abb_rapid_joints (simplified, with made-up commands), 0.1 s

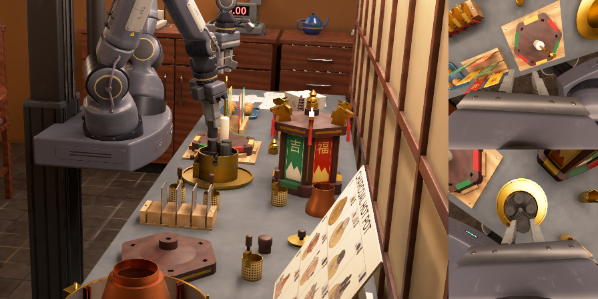R joints -20 25 17 132 -45 31 30, 314 -34 176, 15 15 -98, 70 -72 0, 28. L joints 8 -7 -10 122 -23 60 -32, 292 344 260, 0 0 -100, -42 -91 0, 37. Torso joints 529. Base. Camera 579 -1893 651, -12 95 -28, 99 13 4
T_ROB_R: MoveAbsJ [-20.1,25.1,16.7,131.6,-44.7,31.3,29.5], v10, fine, tool0;
T_ROB_R: g_MoveTo 27.9;
T_ROB_L: MoveAbsJ [7.6,-6.6,-10.0,121.9,-23.5,60.4,-31.7], v10, fine, tool0;
T_ROB_L: g_MoveTo 36.8;
Set_torso [529.5];
Set_base [0.0,0.0,0.0];

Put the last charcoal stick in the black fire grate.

T_ROB_R: MoveAbsJ [-22.2,26.6,15.3,132.6,-46.8,29.4,32.9], v150, fine, tool0;
T_ROB_R: g_MoveTo 24.8;
T_ROB_L: MoveAbsJ [7.6,-6.6,-10.0,121.9,-23.4,60.4,-31.8], v10, fine, tool0;
Set_base [-0.1,0.0,0.0];
